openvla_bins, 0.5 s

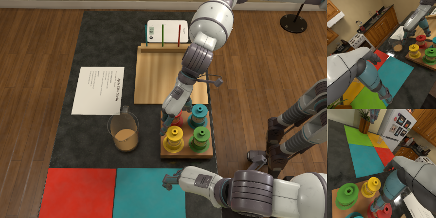R 46 42 1090, 2 57 82, -71 59 -39, 85, tips 22 -14 152, 22 130 152, 8 54 94. L 88 235 835, 0 53 84, 90 36 -23, 119, tips 21 14 152, 30 -130 154, 6 -130 154. Base. Camera 1125, 1 -54 -84

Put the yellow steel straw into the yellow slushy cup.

140 78 155 128 127 127 121 127 144 129 127 110 130 128 128 128 128 128 128 128 128 128 255 128 128 128 128 128 128 128 128 128 128 128 128
